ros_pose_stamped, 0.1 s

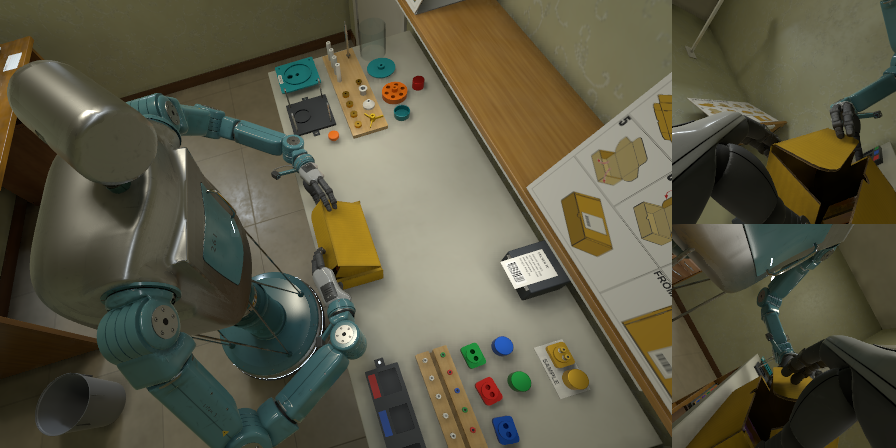R 356 -89 108, 16 64 -75, -31 75 58, 87, tips 15 -5 124, 21 97 126, 4 97 125. L 382 94 123, 18 -80 -57, -33 50 -80, 83, tips 12 2 125, 21 -95 126, 4 -97 126. Base. Camera 419 -429 993, -2 47 -88, 97 -20 -13
right_pose: {position: {x: 0.3565, y: -0.0888, z: 0.1082}, orientation: {x: -0.120, y: 0.927, z: 0.331, w: 0.127}}
right_gripper: {position: 0.0871}
right_thumb: {thumb_x: 0.0151, thumb_y: -0.0047, thumb_z: 0.1241}
right_index: {index_x: 0.0209, index_y: 0.0973, index_z: 0.1256}
right_middle: {middle_x: 0.0044, middle_y: 0.0974, middle_z: 0.1250}
left_pose: {position: {x: 0.3818, y: 0.0940, z: 0.1230}, orientation: {x: -0.190, y: 0.866, z: -0.463, w: 0.003}}
left_gripper: {position: 0.0826}
left_thumb: {thumb_x: 0.0122, thumb_y: 0.0018, thumb_z: 0.1246}
left_index: {index_x: 0.0209, index_y: -0.0950, index_z: 0.1256}
left_middle: {middle_x: 0.0045, middle_y: -0.0967, middle_z: 0.1256}
base: {forward: 0.0000, left: 0.0000, turn_left: 0.000}

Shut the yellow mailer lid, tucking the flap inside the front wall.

right_pose: {position: {x: 0.3644, y: -0.0818, z: 0.1029}, orientation: {x: -0.045, y: 0.955, z: 0.256, w: 0.142}}
right_gripper: {position: 0.0846}
right_thumb: {thumb_x: 0.0152, thumb_y: -0.0027, thumb_z: 0.1251}
right_index: {index_x: 0.0209, index_y: 0.0972, index_z: 0.1257}
right_middle: {middle_x: 0.0036, middle_y: 0.0959, middle_z: 0.1253}
left_pose: {position: {x: 0.3807, y: 0.0874, z: 0.1182}, orientation: {x: -0.171, y: 0.882, z: -0.438, w: -0.003}}
left_gripper: {position: 0.0837}
left_thumb: {thumb_x: 0.0162, thumb_y: 0.0038, thumb_z: 0.1246}
left_index: {index_x: 0.0219, index_y: -0.0940, index_z: 0.1266}
left_middle: {middle_x: 0.0049, middle_y: -0.0969, middle_z: 0.1256}
base: {forward: 0.0001, left: -0.0001, turn_left: 0.000}
